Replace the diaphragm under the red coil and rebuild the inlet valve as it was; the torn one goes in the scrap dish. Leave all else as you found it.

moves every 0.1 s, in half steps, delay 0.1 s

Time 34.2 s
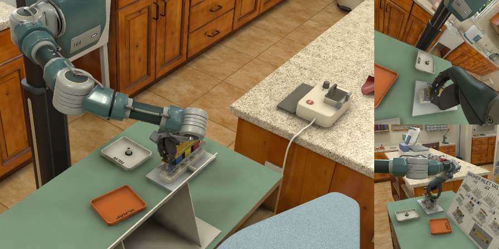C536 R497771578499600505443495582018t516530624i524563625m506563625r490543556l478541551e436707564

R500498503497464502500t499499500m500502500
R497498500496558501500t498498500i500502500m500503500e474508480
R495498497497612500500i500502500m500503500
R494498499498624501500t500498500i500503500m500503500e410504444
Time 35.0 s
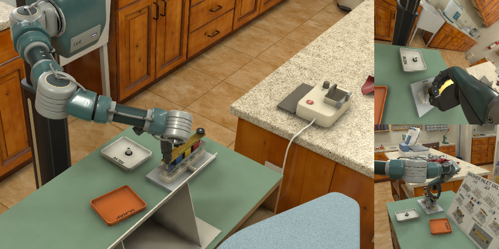C536 R497770578500600504503496600027t515525625i524568625m506567625r490543556l478541551e421706556

R498498504499610498500m500501500r500497505l501497504
R499498506499594498500r500499506l501499505
R501498507499584498500e458448495
R501498507500570497500r500500504l500500503e480434501
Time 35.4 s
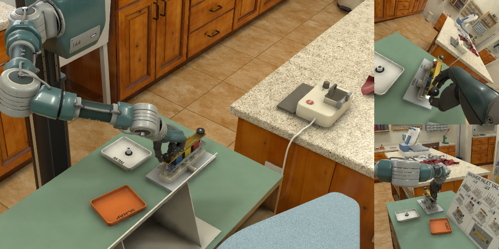C536 R496770578502600502573497568028t515525625i524568625m506568625r490540561l479539555e401701551

R499496506500558497500
R498500504500550500500r500500502l500500502e498460504
R498500504500548500500e500484503
R499500506500548500500
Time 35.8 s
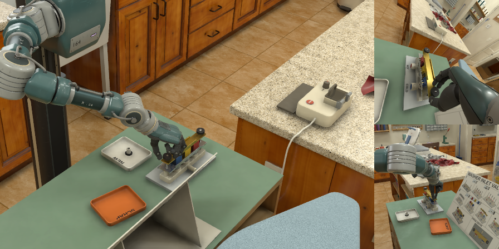C536 R497770578504600501596496529029t515525625i524569625m506569625r490540565l478539558e399689551

R499498506500556500500
R501498504500564500500
R501500502500568500500
R502498503498576501500
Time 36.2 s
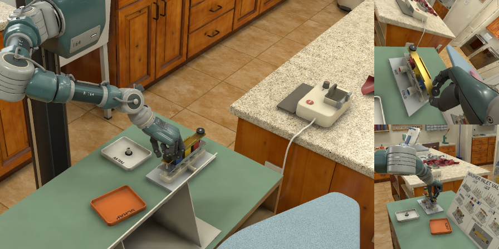C536 R496770579504600500599496490029t515525625i524569625m506569625r490540565l478539559e399691551

R502498503498596501500e567520511
R504500505498614501500
R504502505497624500500e614518532
R502502503498626501500
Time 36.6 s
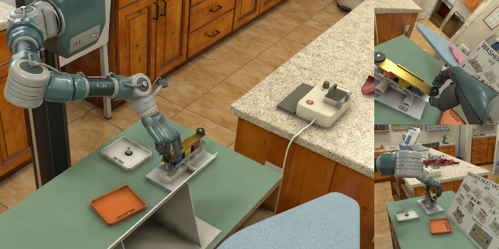C536 R497770578503600498572496431029t515525625i524569625m506569625r490540565l478539559e411696553

R501500502497624502500e607526545
R500502503498624504500t500505500i500496500m500496500e601510550
R500504503501624504500t500506500i500495500m500495500
R500502503500610503500t500506500i500495500m500495500
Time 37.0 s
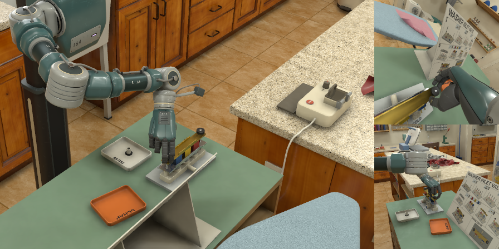C536 R497770578500600496491496401027t515526625i524568625m506568625r490540565l478539559e433700562

R498502504500566503500t500505500i500495500m500499500
Rt500505498i499498499m500497498
Rt501510497i499496499m500495498r500500498l500500498
Rt502514495i498494498m500492497r500500497l501500497
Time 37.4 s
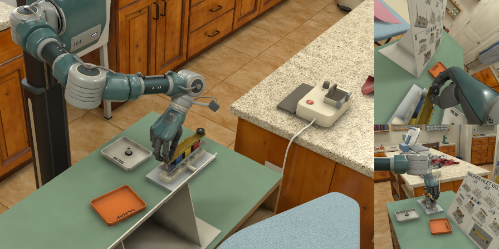C536 R497771578497600497443496418020t515530625i524564626m506566626r490540566l478539559e441705567

R500498503500486500500m500493498e499490498
R498498504500442500500t502514496i499492498m500492498r500500497l501501498
R497498502502398499500r500500497l500501498
R495498504502378499500m500492497l500500498e431452458
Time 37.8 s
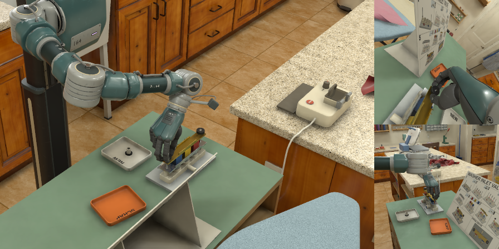C536 R497771579498600496458496410018t515531624i524564626m506565625r491540562l479540556e439703566

R498498504500376500500m500493497r499500497l500500498
R498498504500376500500e401466456
R497498505502376499500t500514496r500501497l500501498
R497498505502376499500e386482465
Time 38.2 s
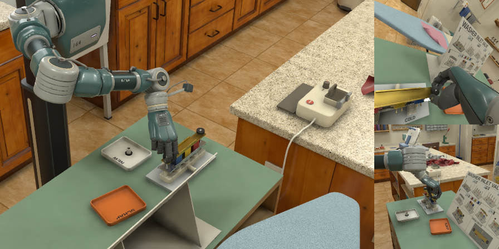C536 R497771578501600496543496410018t516531624i525563626m506564625r490540559l479540554e422695556

R497498505502382499500
R498498507502400499500r500501499l500501499e433478489
R498500507503418498500
R498500507503428498500e485460504
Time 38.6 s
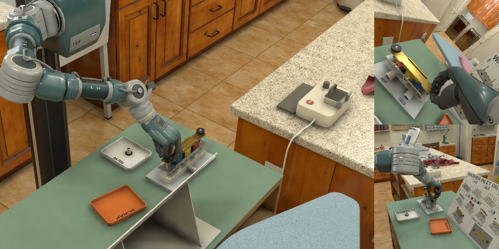C536 R496771578503600498596497471017t515532624i525564626m506565625r490541557l478541552e403691551

R499498506503440498500r499501499l500500499
R499498506502452499500e516458510
R501498504500460500500e508488504
R501498504500462500500e492530493
